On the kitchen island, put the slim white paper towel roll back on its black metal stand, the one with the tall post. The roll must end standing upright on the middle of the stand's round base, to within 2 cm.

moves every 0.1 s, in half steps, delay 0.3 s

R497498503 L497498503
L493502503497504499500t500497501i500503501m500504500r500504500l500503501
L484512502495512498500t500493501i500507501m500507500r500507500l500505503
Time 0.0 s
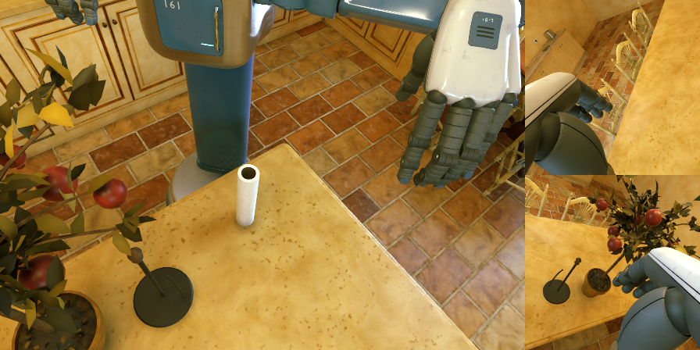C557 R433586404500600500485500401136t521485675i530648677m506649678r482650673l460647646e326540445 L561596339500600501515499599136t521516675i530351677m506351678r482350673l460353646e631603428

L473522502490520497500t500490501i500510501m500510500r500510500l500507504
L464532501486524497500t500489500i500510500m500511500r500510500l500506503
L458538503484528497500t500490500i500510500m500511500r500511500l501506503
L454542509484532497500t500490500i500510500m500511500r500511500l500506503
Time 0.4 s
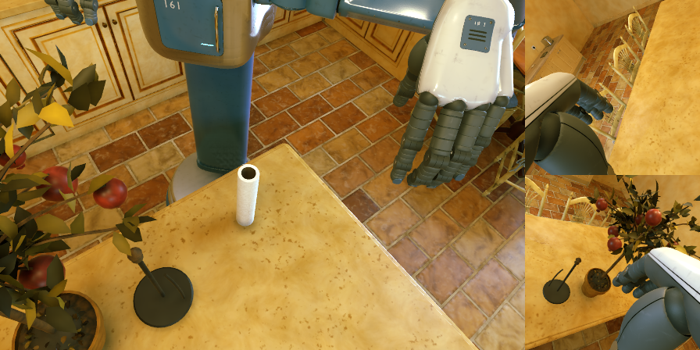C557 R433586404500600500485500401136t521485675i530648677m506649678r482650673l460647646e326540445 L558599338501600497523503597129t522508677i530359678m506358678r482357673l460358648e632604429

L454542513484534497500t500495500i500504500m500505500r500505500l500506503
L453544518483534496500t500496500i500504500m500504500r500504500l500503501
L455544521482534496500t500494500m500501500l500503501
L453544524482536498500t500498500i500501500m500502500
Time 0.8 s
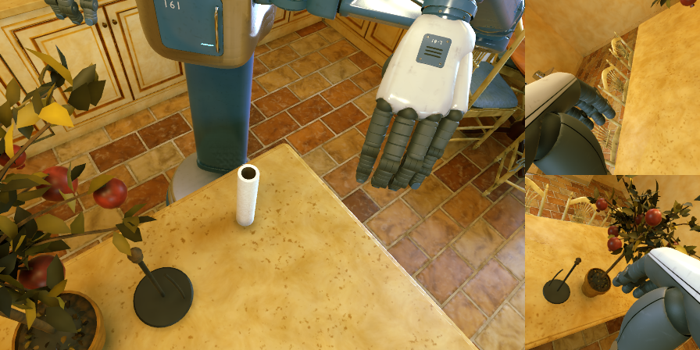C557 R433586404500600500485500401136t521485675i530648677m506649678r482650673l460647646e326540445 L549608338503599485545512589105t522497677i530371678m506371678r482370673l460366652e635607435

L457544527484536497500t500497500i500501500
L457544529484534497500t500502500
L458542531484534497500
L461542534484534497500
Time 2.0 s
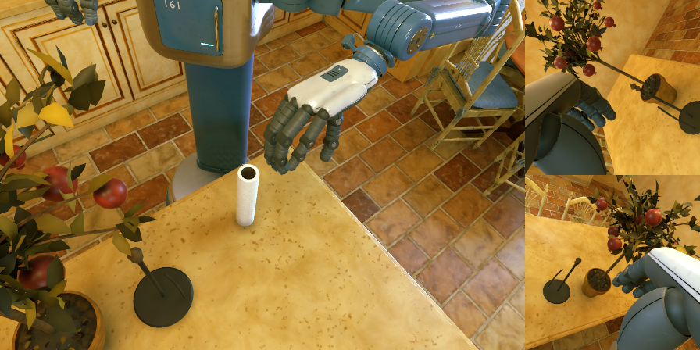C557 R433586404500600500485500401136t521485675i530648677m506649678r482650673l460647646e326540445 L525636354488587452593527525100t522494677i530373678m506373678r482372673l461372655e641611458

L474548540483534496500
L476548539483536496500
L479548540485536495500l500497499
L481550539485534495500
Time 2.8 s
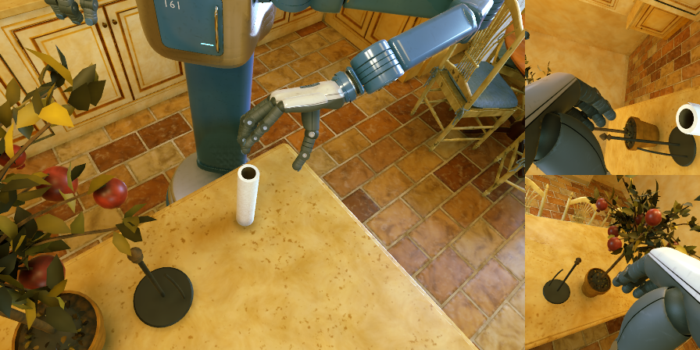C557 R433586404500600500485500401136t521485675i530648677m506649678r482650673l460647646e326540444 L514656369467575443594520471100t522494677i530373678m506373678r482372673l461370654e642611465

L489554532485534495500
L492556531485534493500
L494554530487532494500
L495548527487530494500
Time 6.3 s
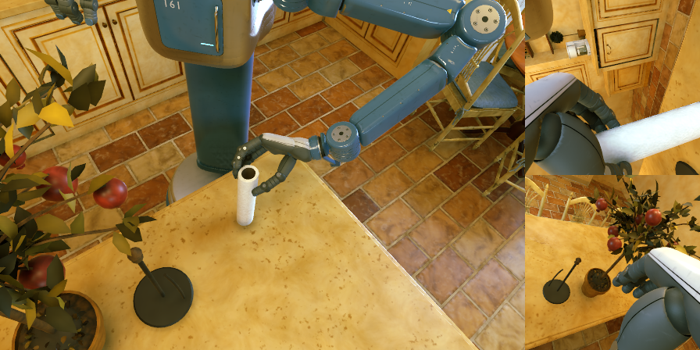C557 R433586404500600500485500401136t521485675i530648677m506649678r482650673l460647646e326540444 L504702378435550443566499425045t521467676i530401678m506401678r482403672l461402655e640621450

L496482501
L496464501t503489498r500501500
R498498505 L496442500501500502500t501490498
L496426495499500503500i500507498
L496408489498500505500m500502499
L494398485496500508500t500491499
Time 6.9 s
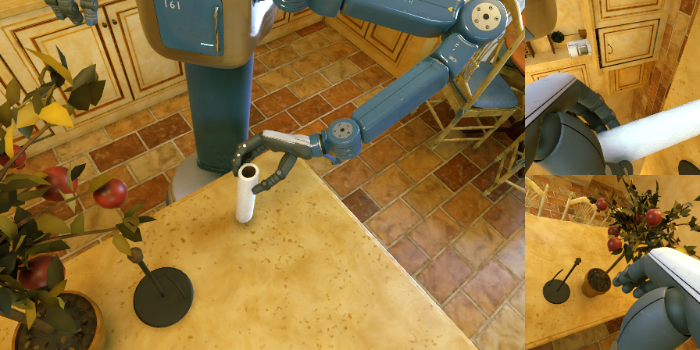C557 R433586404500600500485500401136t521485675i530648677m506649678r482650673l460647646e326540444 L503696377435550443566500425045t523467676i530401678m506402678r482404672l461402655e640619452

L492392479497500510500t500491498
L493392475496500512500i499506499
L491394471495500515500
L490396467494500517500
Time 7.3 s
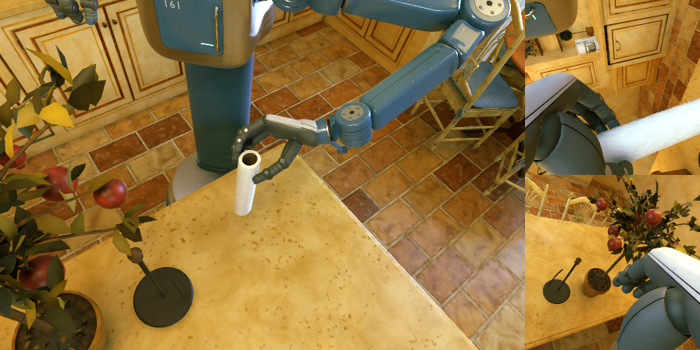C557 R433586405500600500485500401136t521485675i530648677m506649678r482650673l460647646e326540445 L503675374433547442566502425045t522468676i530401678m506402678r482404672l461402655e641616455

L487398464494500517500
L484402463493500515500
L488432474496500512500
L493464488
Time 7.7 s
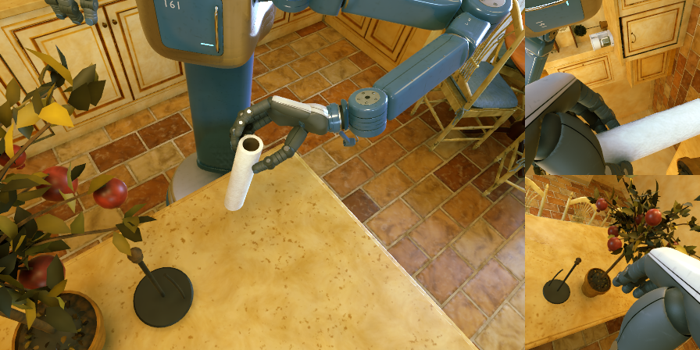C557 R434586404500600500485500401136t521485675i530648677m506649678r482650673l460647646e326540444 L501653367429538441566506425045t522468676i529401678m506401678r482404672l461402655e641615455

L494482496498498505500
L494484496
L494484496497500503500
L494484496
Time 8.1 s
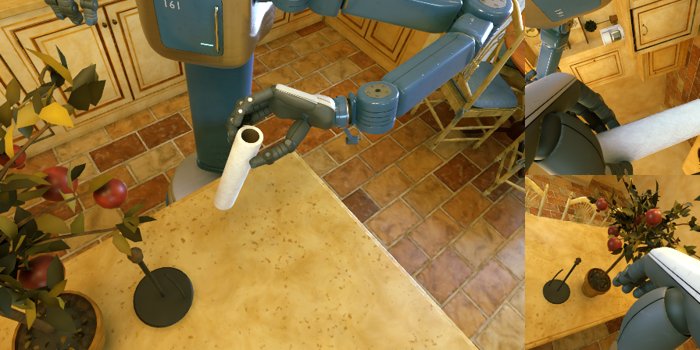C557 R433586404500600500485500401136t521485675i530648677m506649678r482650673l460647646e326540445 L500643363427533440565509425045t522468676i529401678m506401678r482404672l461402655e640615452

L494486496499500503500t499491499
L496484495499500503500
L496484495497500503500
L497482497
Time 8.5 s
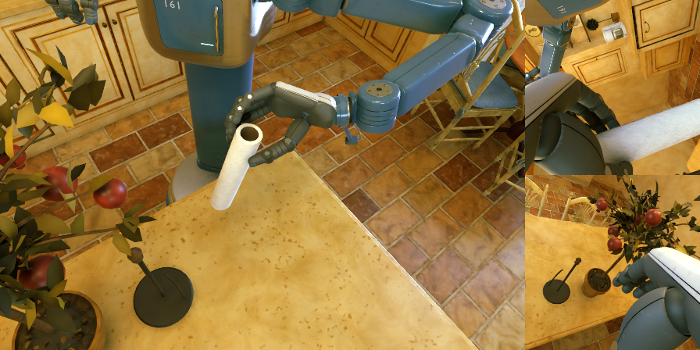C557 R433586404500600500485500401136t521485675i530648677m506649678r482650673l460647646e326540445 L499641361426532440565509425046t522468676i529401678m506401678r482404672l461402655e640615451

L495484498499498503500
L495484498
L495484498499500503500
L493480494499500503500
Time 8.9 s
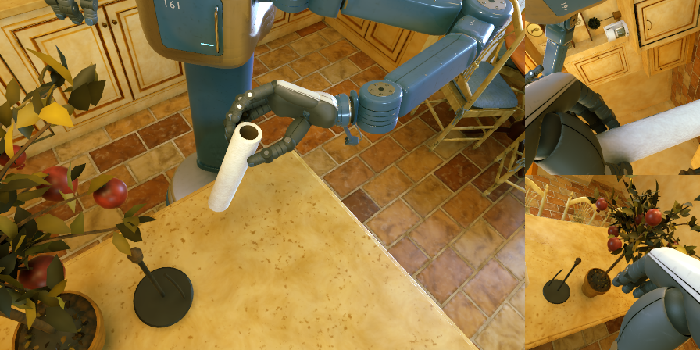C557 R433586404500600500485500401136t521485675i530648677m506649678r482650673l460647646e326540445 L499637359426530439565510425046t521468676i529401678m506401678r482404672l461402655e640615450

Re502502495 L491474488498500505500e494512479
L488470485498500505500e491516476
L487466483498500507500e490518474
L489464483498500507500e490518474
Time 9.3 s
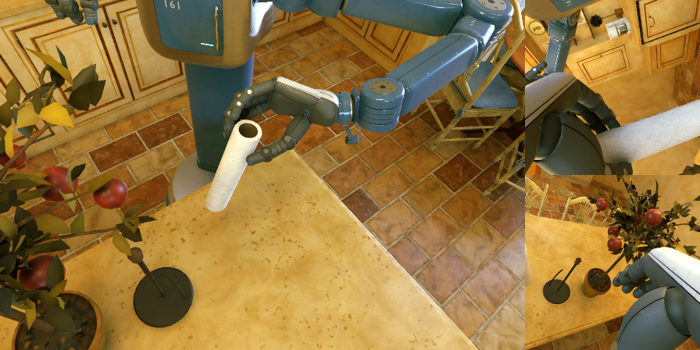C557 R433586404500600500485500401136t521485675i530648677m506649678r482650673l460647646e326540445 L498634358426528439565510425046t521468676i529401678m506401678r482404672l461402655e639616448

L490466485498500505500
L483456477496500506500
L470436460495500510500e474540437
L462430450497500510500e467560423
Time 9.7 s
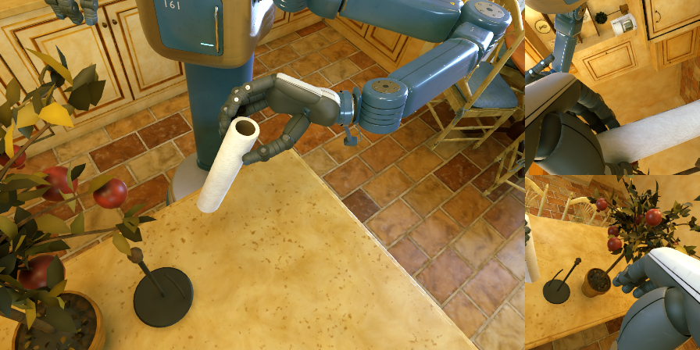C557 R433587404500600500485500401136t521485675i530648677m506649678r482650673l460647646e326540444 L496627353424525439565512425046t521468676i529401678m506401678r482404672l461402655e638619443

R496500501 L464440449497498510500e461564425
L468452461e464552437
L476468475498500505500e468540450
L485478489e480528469
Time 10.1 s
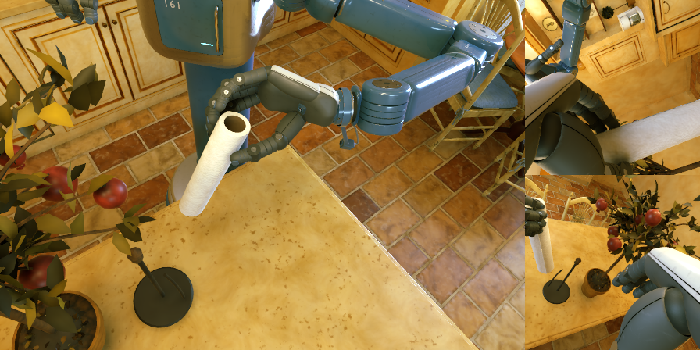C557 R433586404500600500485500401136t521485675i530648677m506649678r482650673l460647646e326540445 L490614343423519439564515424046t521468676i529401678m506401678r482404672l461402655e632628430

Le487518483
hold
hold
hold
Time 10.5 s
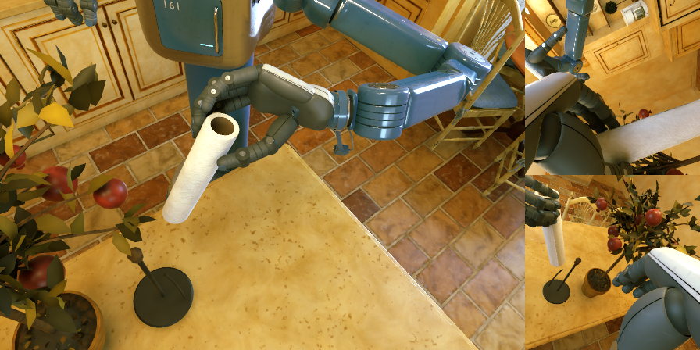C557 R433586404500600500485500401136t521485675i530648677m506649678r482650673l460647646e326540445 L486609339423517439563516424046t521468676i529401678m506401678r482404672l461402655e628634423

hold
hold
L495496504
hold
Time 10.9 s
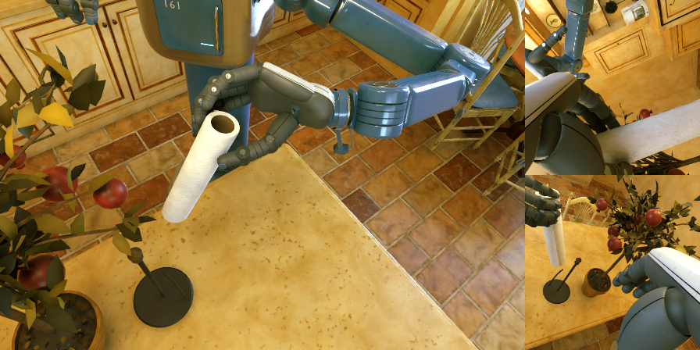C557 R433586404500600500485500401136t521485675i530648677m506649678r482650673l460647646e326540445 L486610339423517439563516424046t521468676i529401678m506401678r482404672l461402655e628634423

hold
hold
hold
L482496487e478522470
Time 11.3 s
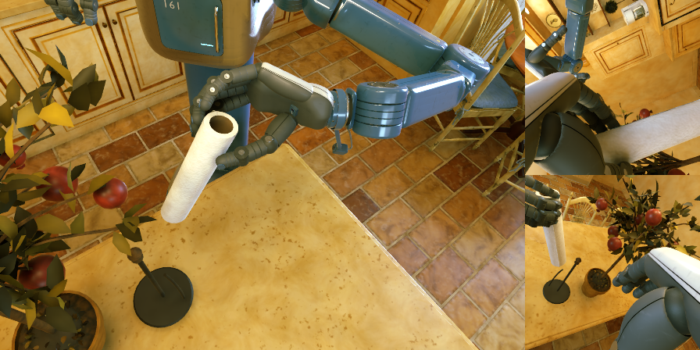C557 R433586404500600500485500401136t521485675i530648677m506649678r482650673l460647646e326540445 L486610339423517439563516424046t521468676i529401678m506401678r482404672l461402655e628634423

L467496470498498501500e462538450
L457496459497498499500
L456494457
L459494464497498499500
L465496470
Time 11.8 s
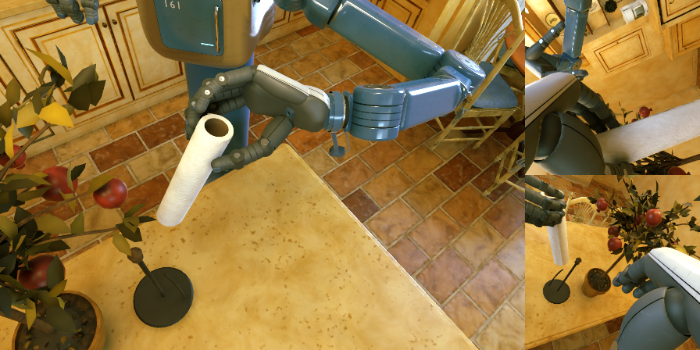C557 R434586405500600500485500401136t521485675i530648677m506649678r482650673l460647646e326540445 L482609335423516438564515424046t521468676i529401678m506401678r482404672l461402655e622639415

L473496478
L478498482
L479504484497500499500
L481508484e479506478
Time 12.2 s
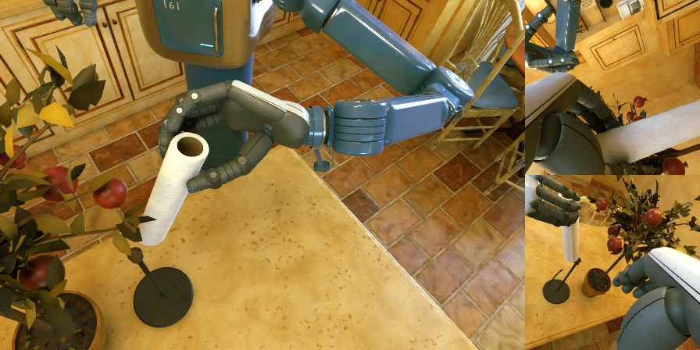C557 R433587404500600500485500401136t521485675i530648677m506649678r482650673l460647646e326540445 L475609326424516437565514425046t521468676i529401678m506401678r482404672l461402655e615641406

L481516488e484508485
L482520492e488512490
L484528497e489518493
L485530499e490520495
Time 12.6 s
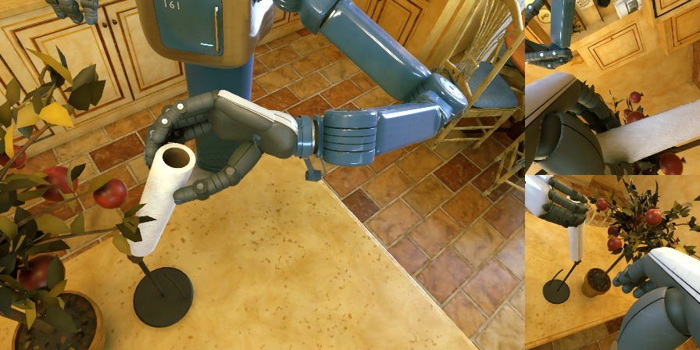C557 R433586404500600500485500401136t521485675i530648677m506649678r482650673l460647646e326540445 L471610322424516438564513425046t521468676i529401678m506401678r482404672l461402655e612642402

L485532499e487520494
L483530500e486518492
L475528496502500495500
L463524492503500486500
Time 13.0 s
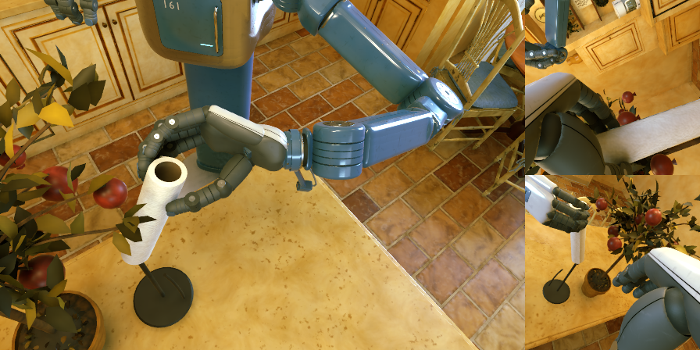C557 R433586404500600500485500401136t521485675i530648677m506649678r482650673l460647646e326540445 L468617320424516438564513425046t521468676i529401678m506401678r482404672l461402655e610646402

L446522488506500476500
L438526487508498471500
L443540489509498473500e455458448
L455554493507500478500e465476464
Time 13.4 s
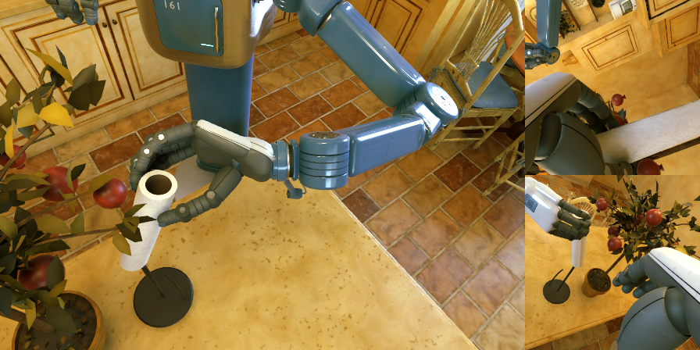C557 R434586404500600500485500401136t521485675i530648677m506649678r482650673l460647646e326540445 L462624318425522438565510425046t521468676i529401678m506401678r482404672l461402655e605643396

L471570496504500483500e472498476
L480582497504500488500e475520486
L485588499504500492500e480530492
L487590500502500493500e484534497
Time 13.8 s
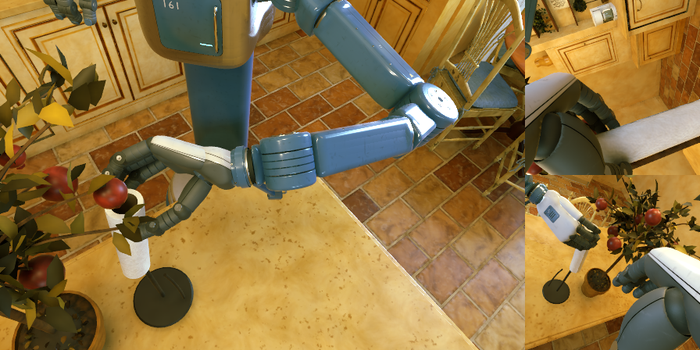C557 R433587404500600500485500401136t521485675i530648677m506649678r482650673l460647646e326540445 L451635315430538439567502425046t521468676i529401678m506401678r482404672l461402655e598638388

L490592502502500493500e487534500
L492592501e485534501
L493592503502500495500
L494590502502500493500
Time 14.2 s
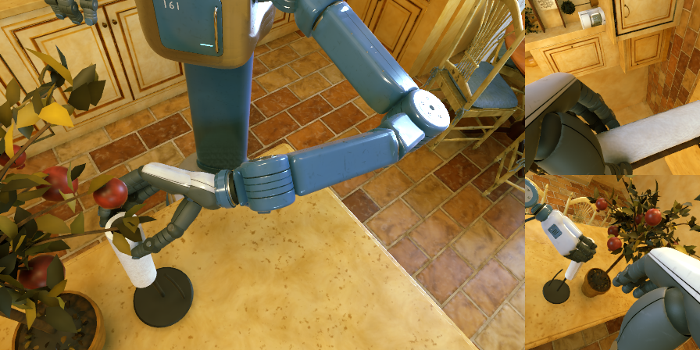C557 R433587404500600500485500401136t521485675i530648677m506649678r482650673l460647646e326540445 L448654314433544440567500425046t521468676i529401678m506401678r482404672l461402655e596644388

L497590503
L499590503500500496500e488538507
L500580504e489532506
L501568502e489528504
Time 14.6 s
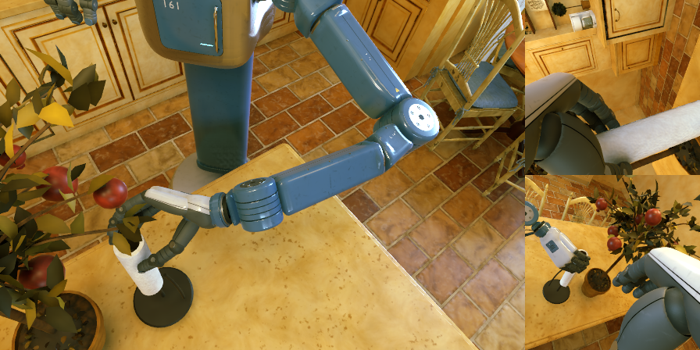C557 R433587404500600500485500401136t521484675i530648677m506649678r482650673l460647646e326540445 L447674314435547441566498425046t521468676i529401678m506401678r482404672l461402655e594652389

L501556504
L500544504501498497500
L500530504
L499518503
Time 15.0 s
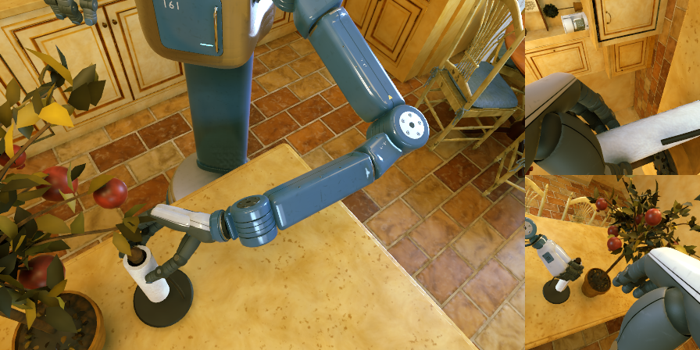C557 R433587404500600500485500401136t521485675i530648677m506649678r482650673l460647646e326540445 L447691314435548441566497425046t521468676i529401678m506401678r482404672l461402655e593658391

L501508502
Lt501490498i500505499r500501500
hold
hold
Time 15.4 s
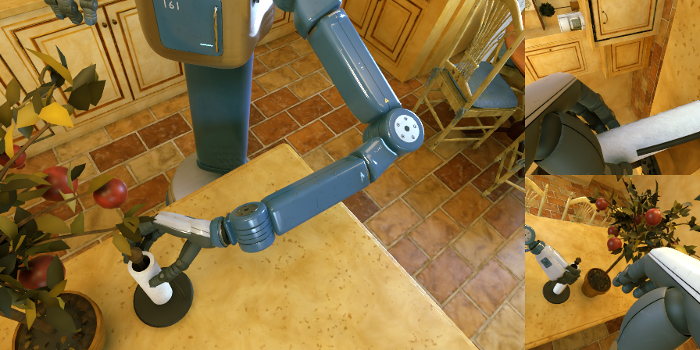C557 R433586404500600500485500401136t521485675i530648677m506649678r482650673l460647646e326540445 L447698314436549441567497426046t521468676i529401678m506401678r482404672l461402655e592660392

hold
hold
L501496504
hold
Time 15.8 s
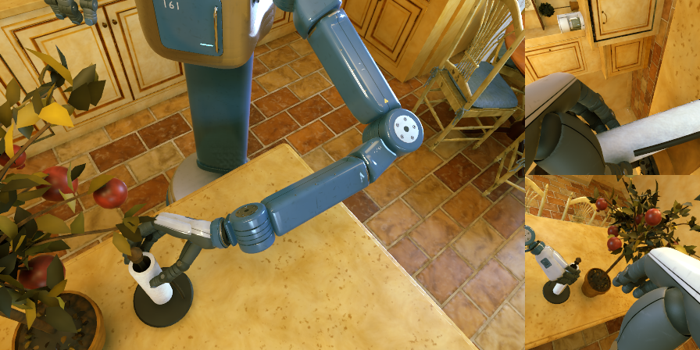C557 R433587404500600500485500401136t521485675i530648677m506649678r482650673l460647646e326540445 L447698314436549441567497426046t522468676i529400678m506401678r482404672l461402655e592660392

L501496504
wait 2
Lr500502499
L499500503
L499504503
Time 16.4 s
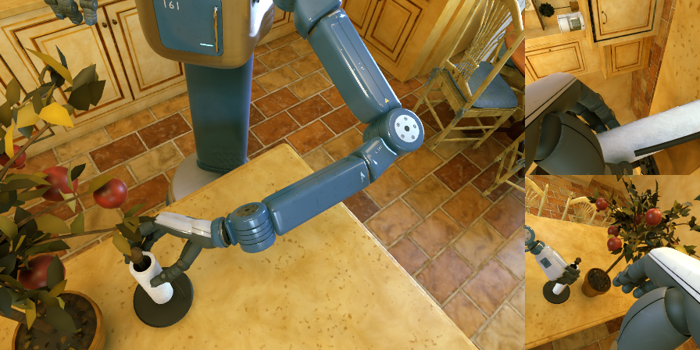C557 R433587404500600500485500401136t521485675i530648677m506649678r482650673l460647646e326540445 L447698314436549441567497426046t522468676i529400678m506401678r482404672l461402655e592660392

L499506503
L500506504
L500506504
L499496503
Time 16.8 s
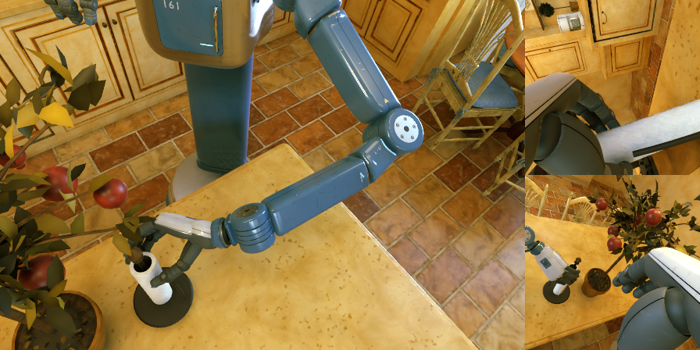C557 R433587404500600500485500401136t521485675i530648677m506649678r482650673l460647646e326540445 L447699314436549441567497426046t522468676i529401678m506401678r482405672l461402655e592661392

hold
hold
hold
hold
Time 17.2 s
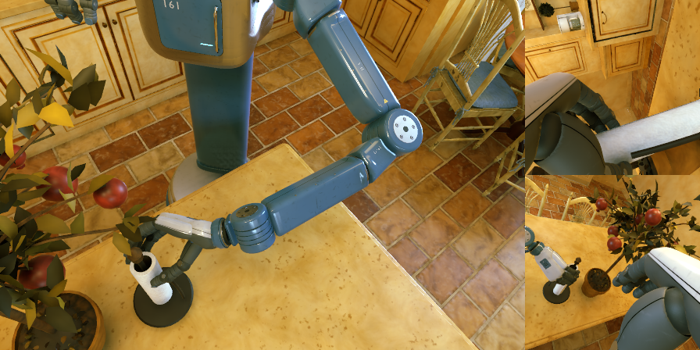C557 R433586405500600500485500401136t521485675i530648677m506649678r482650673l460647646e326540445 L447699314436549441567497426046t522468676i529401678m506401678r482405672l461402655e592661392

hold
L501498504t500494499i500504500r500501500
Lt500499500i500501500m500501500r500501500
Lt500501500i500499500m500499500r500499500
L499498503l500499500
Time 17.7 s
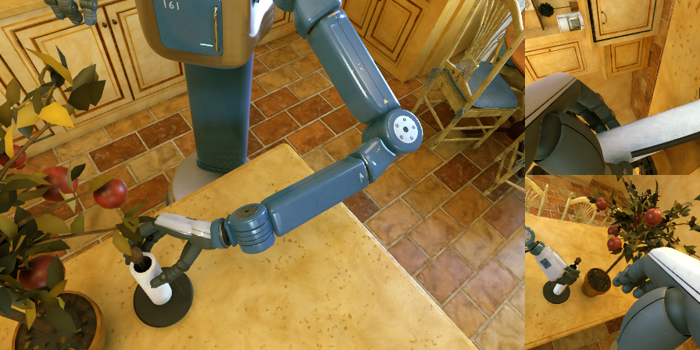C557 R433586404500600500485500401136t521485675i530648677m506649678r482650673l460647646e326540445 L447699314436549441567497426046t522468676i529400678m506401678r482405672l461402655e592661392

Lt500500499i500499500m500498500r500498500l500498500
Lt500501500i500499500r500498500
Lt500503500i500496500m500496500r500496500l500496500
Lt500507500i500492500m500492500r500490500l500490500
Lt500506500r500489500l500487500
Lt500503500i500497500
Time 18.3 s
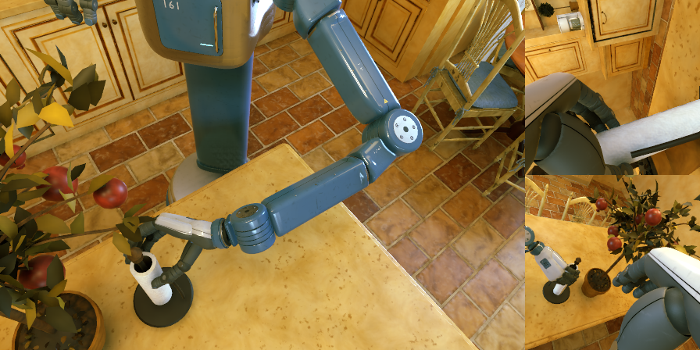C557 R433587404500600500485500401136t521485675i530648677m506649678r482650673l460647646e326540445 L447699314436549441567497426051t521471676i529398678m506399678r482402672l461401655e592661392

hold
hold
Lr500500501
hold
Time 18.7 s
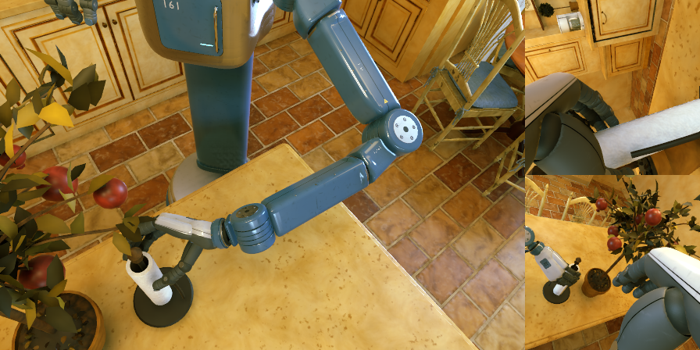C557 R433587404500600500485500401136t521485675i530648677m506649678r482650673l460647646e326540445 L447699314436549441567497426064t521477676i529391678m505391678r482391672l461388655e592661392

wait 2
L508494510t500502500i500497500m500497500r500497500l500498500
L515490518t500506500i500494500m500494500r500494500l500494500
L529484527t500509500i500491500m500491500r500491500l501492500
L539476537t500511500i500490500m500490500r500490500
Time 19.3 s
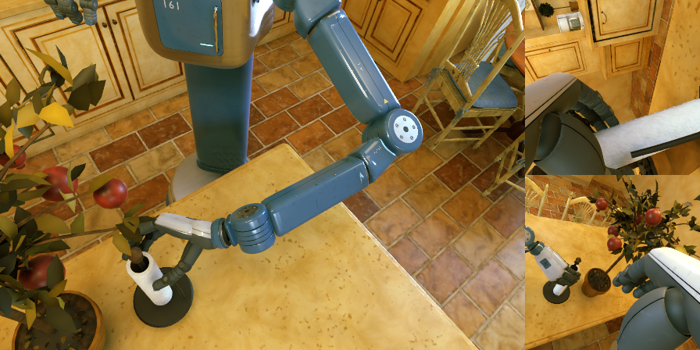C557 R433587404500600500485500401136t521485675i530648677m506649678r482650673l460647646e326540445 L448699315436549441567497426064t521476676i529391678m505391678r482390673l461387655e593661393

L549466546t500510500i500490500m500490500r500490500l501491500
L556456552t500507500e554470535
L558450553500502500500e558464540
L558448553l500499500e554464542
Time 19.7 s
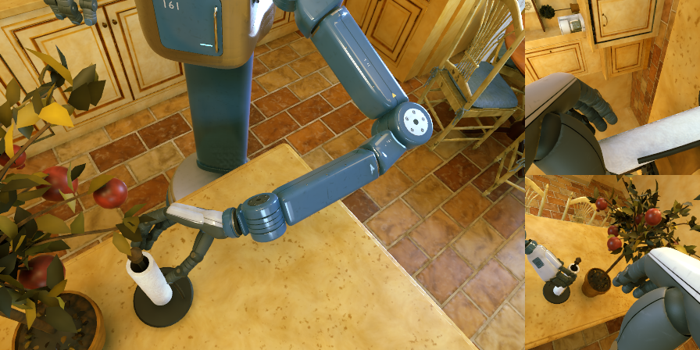C557 R433587404500600500485500401136t521485675i530648677m506649678r482650673l460647646e326540445 L456694322436549440567497426088t521488676i529379678m505379678r482378673l461377655e601658399

L550450548e546468538
L543452541e540470534
L532458533
L524468525
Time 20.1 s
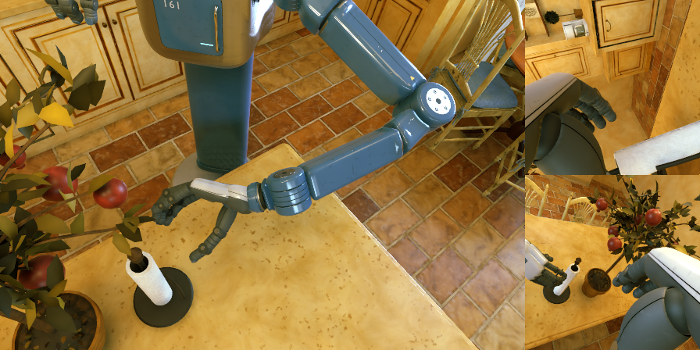C557 R433586405500600500485500401136t521485675i530648677m506649678r482650673l460647646e326540445 L468684332436549440567497426095t521492676i529376678m505376678r482375673l461372655e614649408

L512482515
hold
L496498501
hold
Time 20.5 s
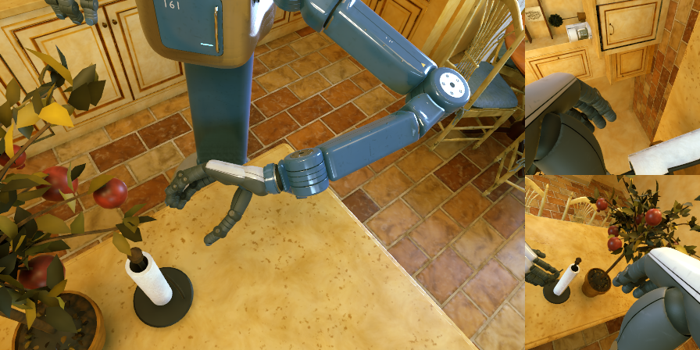C557 R433586404500600500485500401136t521485675i530648677m506649678r482650673l460647646e326540444 L474677338436549441567497425095t521492676i529376678m505376678r482375673l461372654e619645414

hold
hold
hold
hold
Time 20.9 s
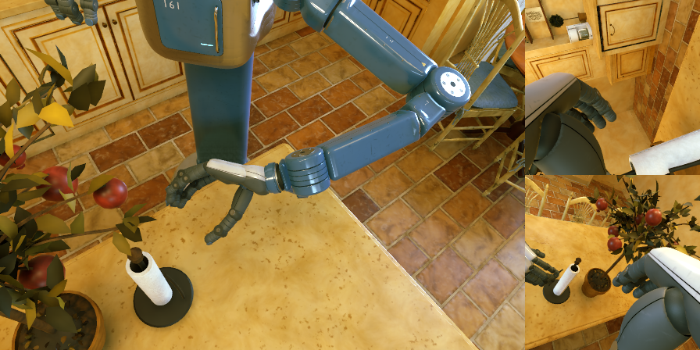C557 R433587404500600500485500401136t521485675i530648677m506649678r482650673l460647646e326540444 L473678337436549441566497425095t521492676i529376678m505376678r482375673l461372654e619645413

hold
L499498503
hold
hold
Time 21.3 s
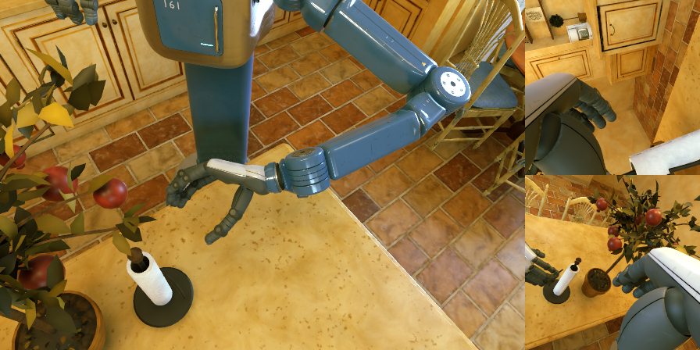C557 R433586404500600500485500401136t521485675i530648677m506649678r482650673l460647646e326540444 L473677337436549441566497425095t521492676i529376678m505376678r482375673l461372654e619645413

hold
hold
hold
hold
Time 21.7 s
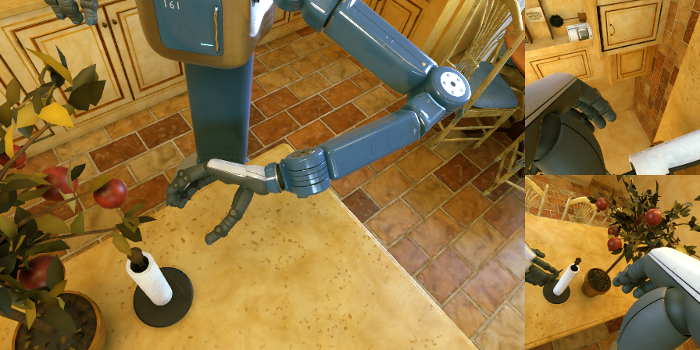C557 R433587404500600500485500401136t521485675i530648677m506649678r482650673l460647646e326540444 L474678337436549441566497425095t521492676i529376678m505376678r482375673l461372654e619645413

hold
hold
hold
hold
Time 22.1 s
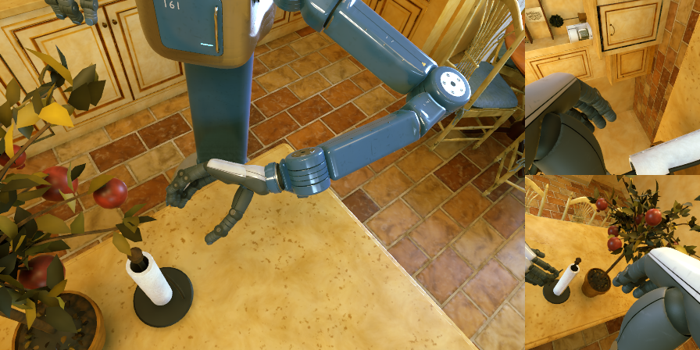C557 R433586404500600500485500401136t521485675i530648677m506649678r482650673l460647646e326540444 L474678337436549441566497425095t521492676i529376678m505376678r482375673l461372654e619645413

done
